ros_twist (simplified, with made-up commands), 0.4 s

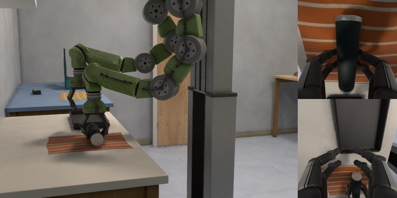R 431 -259 108, 0 0 -100, -100 2 0, 33, tips 18 -25 146, 18 25 147, -18 25 147, -18 -25 146. L 392 -18 30, 0 0 -100, 100 -1 0, 42, tips 18 29 146, 18 -29 146, -18 -29 146, -18 29 146. Base. Camera 545 1453 407, -25 -96 -15, -97 25 0

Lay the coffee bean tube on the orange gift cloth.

right_twist: {linear: {x: 0.000, y: 0.000, z: 0.000}, angular: {x: 0.00, y: 0.00, z: 0.00}}
right_gripper: {position: 0.033}
right_thumb: {thumb_x: 0.000, thumb_y: 0.000, thumb_z: 0.000}
right_index: {index_x: 0.000, index_y: 0.000, index_z: 0.000}
right_middle: {middle_x: 0.000, middle_y: 0.000, middle_z: 0.000}
right_ring: {ring_x: 0.000, ring_y: 0.000, ring_z: 0.000}
left_twist: {linear: {x: -0.001, y: 0.000, z: -0.003}, angular: {x: 0.00, y: 0.00, z: 0.00}}
left_gripper: {position: 0.040}
left_thumb: {thumb_x: 0.000, thumb_y: 0.034, thumb_z: 0.009}
left_index: {index_x: 0.000, index_y: -0.049, index_z: 0.013}
left_middle: {middle_x: 0.000, middle_y: -0.048, middle_z: 0.013}
left_ring: {ring_x: 0.000, ring_y: 0.048, ring_z: 0.013}
cmd_vel: {linear: {x: 0.000, y: 0.000}, angular: {z: 0.000}}
